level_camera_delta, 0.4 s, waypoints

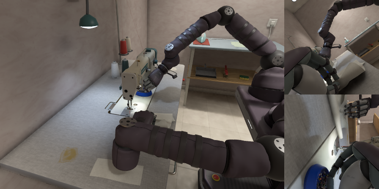R 13 469 839, -68 72 16, -22 0 -98, 0, tips 17 34 122, 18 47 123, 7 38 66, -9 37 57, -23 35 52. L 37 465 524, 20 74 64, -22 67 -71, 0, tips 17 -40 138, 23 -52 142, 5 -46 139, -12 -43 136, -28 -45 121. Camera 1261, 0 51 86, 100 0 0

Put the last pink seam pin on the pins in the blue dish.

R500503500500500500500t500497500i500503500m500499500r500499500l500500500 Lt501475489i496520491m500505498r500500500l500500500
